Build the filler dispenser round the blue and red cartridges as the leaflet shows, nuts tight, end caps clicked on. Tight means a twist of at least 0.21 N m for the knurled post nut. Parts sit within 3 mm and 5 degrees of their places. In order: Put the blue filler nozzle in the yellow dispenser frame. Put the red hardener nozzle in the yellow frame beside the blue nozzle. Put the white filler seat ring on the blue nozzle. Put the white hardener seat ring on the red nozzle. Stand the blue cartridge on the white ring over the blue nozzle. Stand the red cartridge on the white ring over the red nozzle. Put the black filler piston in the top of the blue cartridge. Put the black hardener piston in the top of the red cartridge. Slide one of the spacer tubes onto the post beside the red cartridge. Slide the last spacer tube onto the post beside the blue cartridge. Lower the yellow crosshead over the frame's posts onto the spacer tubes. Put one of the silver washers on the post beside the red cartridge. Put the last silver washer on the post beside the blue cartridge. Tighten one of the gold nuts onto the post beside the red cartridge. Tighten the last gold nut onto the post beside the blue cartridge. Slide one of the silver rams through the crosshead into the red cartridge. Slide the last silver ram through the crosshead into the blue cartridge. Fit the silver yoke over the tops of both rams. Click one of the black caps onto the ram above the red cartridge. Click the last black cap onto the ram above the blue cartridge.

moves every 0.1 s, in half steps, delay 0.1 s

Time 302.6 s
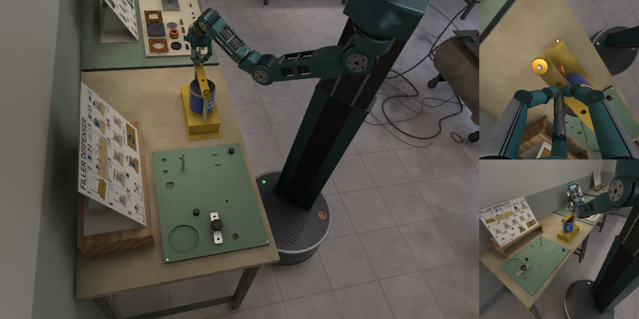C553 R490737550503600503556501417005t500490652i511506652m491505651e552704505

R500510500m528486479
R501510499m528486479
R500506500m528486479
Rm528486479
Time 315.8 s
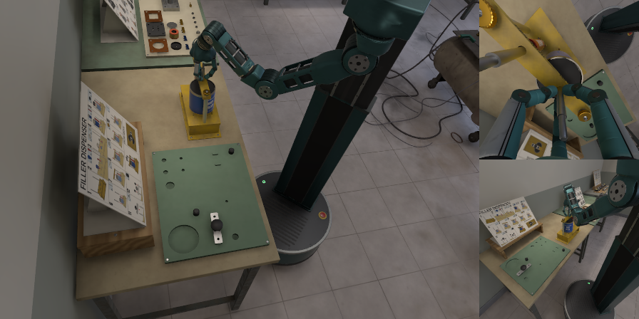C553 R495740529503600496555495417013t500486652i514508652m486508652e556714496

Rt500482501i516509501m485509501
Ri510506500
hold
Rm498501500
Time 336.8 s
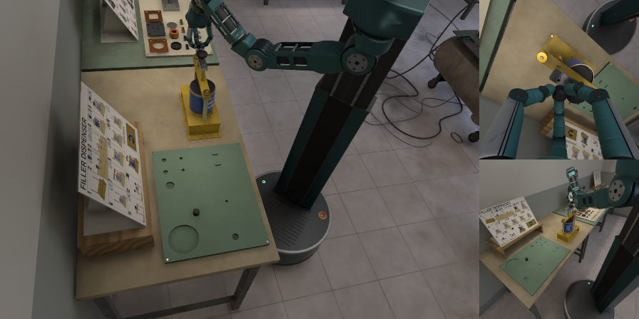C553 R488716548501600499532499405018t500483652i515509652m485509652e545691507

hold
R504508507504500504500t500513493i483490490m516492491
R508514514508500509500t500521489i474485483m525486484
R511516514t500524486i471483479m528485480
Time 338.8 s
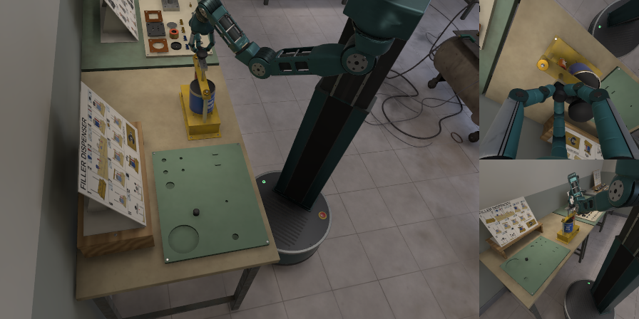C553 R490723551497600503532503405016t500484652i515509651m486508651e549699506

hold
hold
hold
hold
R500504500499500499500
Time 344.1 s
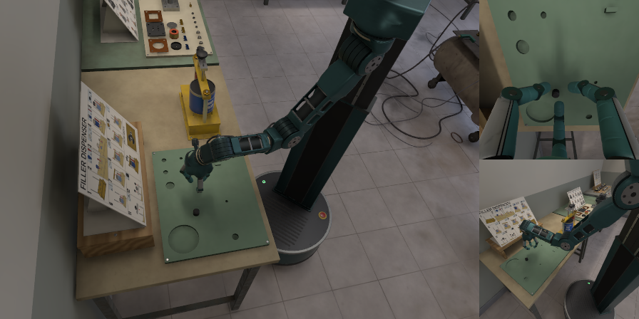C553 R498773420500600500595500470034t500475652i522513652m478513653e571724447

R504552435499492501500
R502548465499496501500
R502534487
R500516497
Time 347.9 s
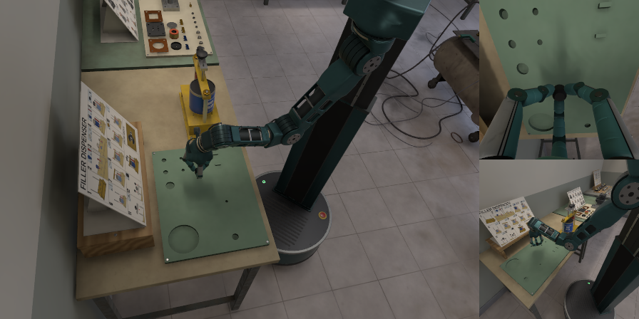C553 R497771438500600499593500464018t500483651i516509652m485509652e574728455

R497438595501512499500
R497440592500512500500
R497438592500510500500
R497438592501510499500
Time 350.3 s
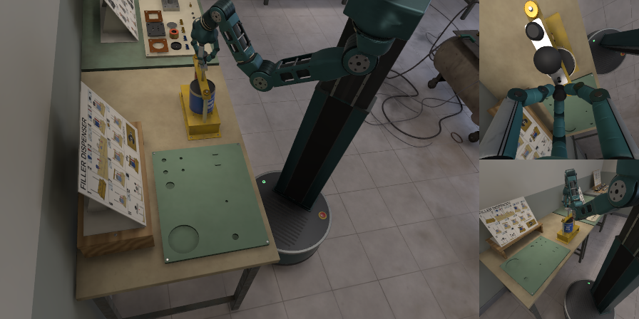C553 R495716526501600500575499434018t500483651i516509652m485508652e551706498

R501514513t500521488i471484479
R501514507m528484480
R501514501
R501516499
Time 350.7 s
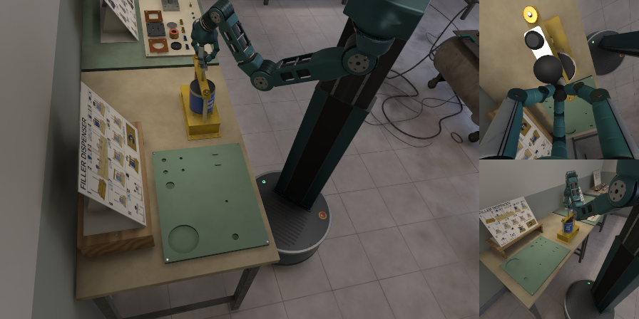C553 R495719529502600500575499434017t500484651i516509652m486508652e551707499

R501518499
R500518500
R500520500
R500520500
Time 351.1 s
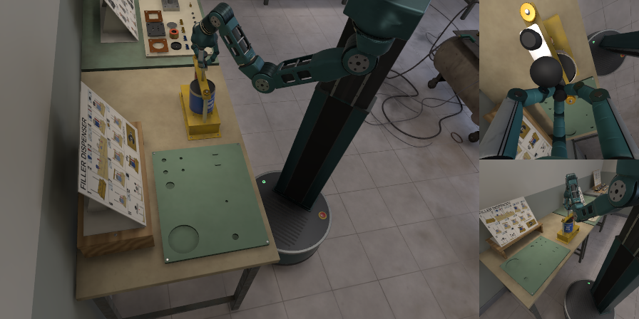C553 R495722529501600500575499434017t500484651i515509651m486508651e553709498

R501522499
R500522500
R500520500
R500510500
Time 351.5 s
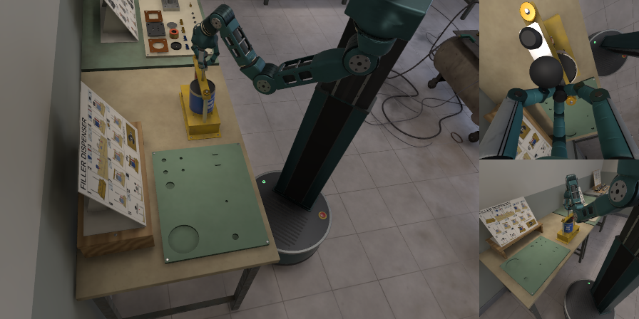C553 R495723529500600501576500434016t500484650i515509651m486508651e554709498

R500500500
R500492500
R500488500
R500488500
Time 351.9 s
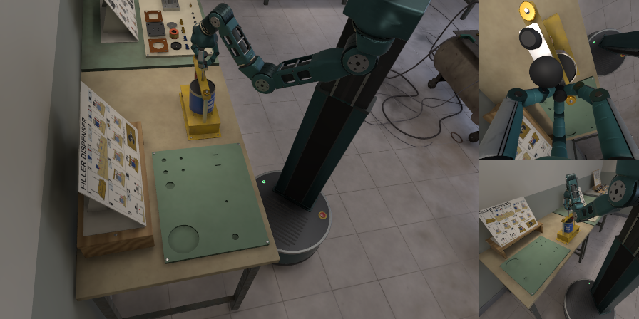C553 R495723528502600500575499434016t500484650i515509651m486508651e553709498

hold
R503494500t500519489i471484479m528485480
Ri471484479m528485480
Ri471484479m528485480
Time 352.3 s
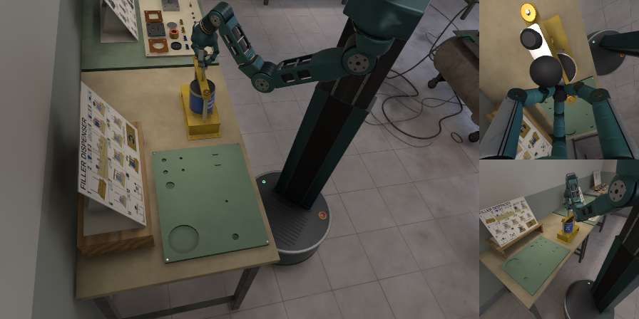C553 R495722529502600500575499434017t500484650i515509651m486508651e553708498

Ri471484479m528485480
R500502497501500501500i471484479m528485480
R500506497i471484479m528485480
R500508497501500501500t500519490i471485480m528486481
Ri471485480m528486481
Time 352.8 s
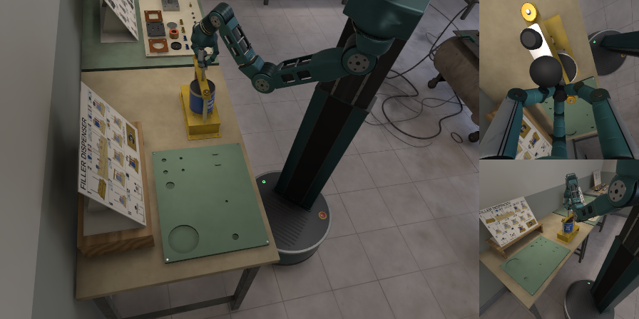C553 R495722528501600500575499434017t500484650i515509651m486508651e553709498

R500502500i471485479m528486480
Ri471485479m528486480
Ri471485479m528486480
Ri471485479m528486480
Rt500515493i477488486m522489487
Rt500505498i492496496m508496496
Rt500499500i501500500m499500500
Rt500499500
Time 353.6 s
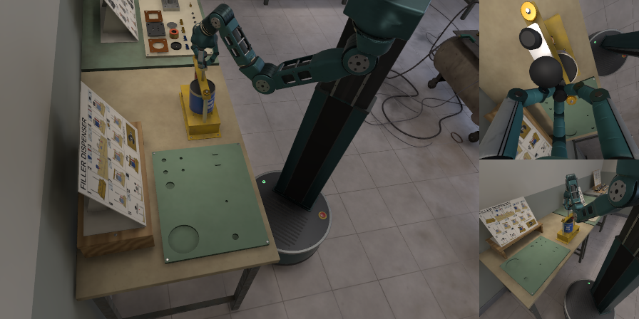C553 R495723528501600500575500434018t500484651i516509651m485508651e553709498

Rt500498500i501501500m499500500
Rt500498500i501501500m499501500
Rt500494500i504502500m495503500
Rt500492500i505503500m494503500
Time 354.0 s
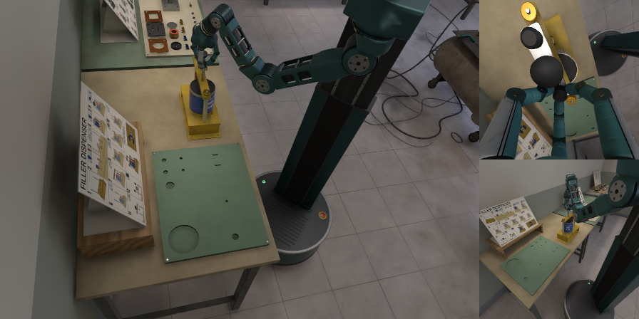C553 R495723528501600501575500434022t500481651i518510652m484509652e553709498

Rt500493501
Rt500497501m497502501
R501496499
R500482497
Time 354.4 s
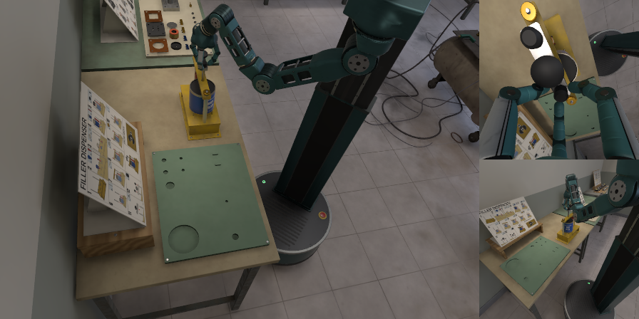C553 R495723528501600501575500434035t500473652i523513652m478513652e553709498

R497468491
R492468472500496500500
R485478450500490500500
R480492425500486500500
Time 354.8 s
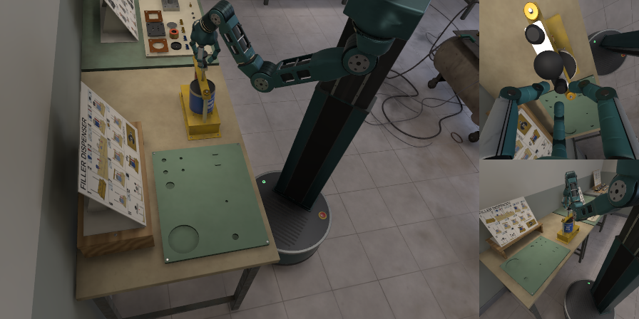C553 R494718526500600501576500435036t500474652i523513652m477513653e551707497

R475504408500484500500
R472512399500480500500
R472512399499476501500
R473510403499474501500
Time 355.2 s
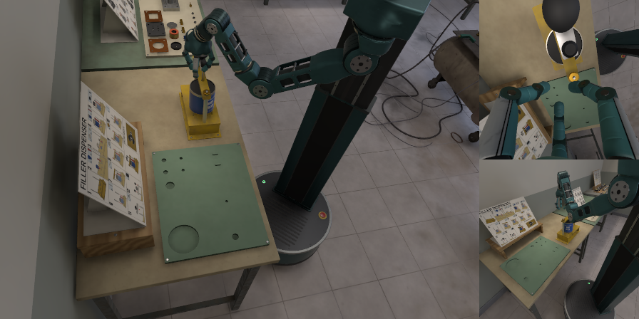C553 R489718509500600501583500444036t500474652i523513652m477513653e549708488

R476508412499476501500
R480508430499482499500
R487506452499486499500
R493502476
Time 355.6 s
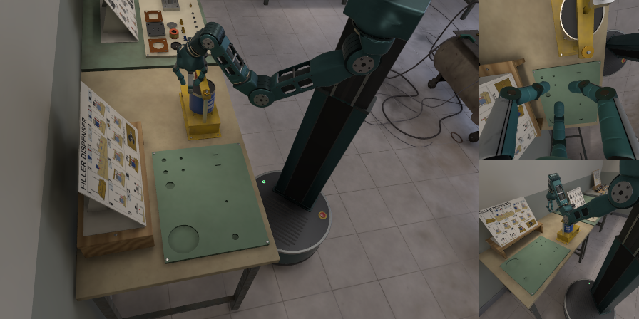C553 R484720491500600500591500459036t500474652i523513652m477513653e548708479

hold
R500500500
hold
hold
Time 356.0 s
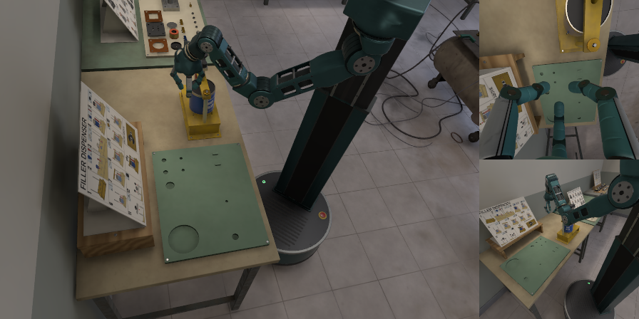C553 R484721488500600500592500462036t500474652i523513652m477513653e548708477

hold
hold
hold
hold
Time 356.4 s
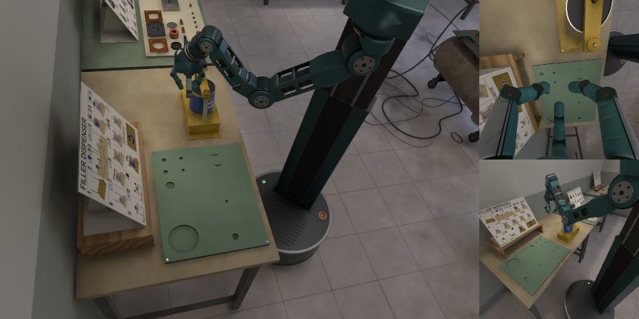C553 R483721488500600500592500461036t500474652i523513652m477513653e548708477

hold
hold
hold
hold
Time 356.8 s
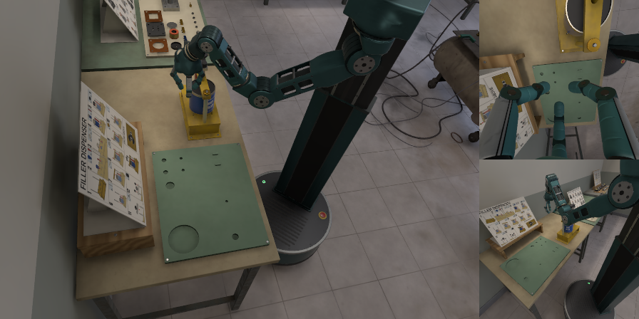C553 R484721488500600500592500461036t500474652i523513652m477513653e548708477

done
